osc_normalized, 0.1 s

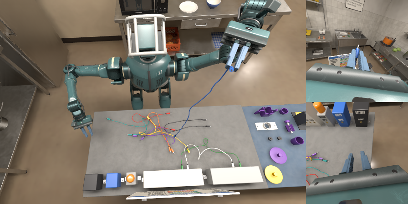R 412 -412 176, 61 19 -77, 29 -96 0, 23. L 430 238 813, 85 -49 -21, -50 -87 1, 11. Base. Camera 703 8 1159, -45 1 -89, 6 100 -2

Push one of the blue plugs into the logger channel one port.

[0.000, 0.000, 0.000, 0.000, 0.000, 0.000, 0.59, 0.000, 0.000, 0.000, 0.000, 0.000, 0.000, 1.00, 0.000, 0.000, 0.000]
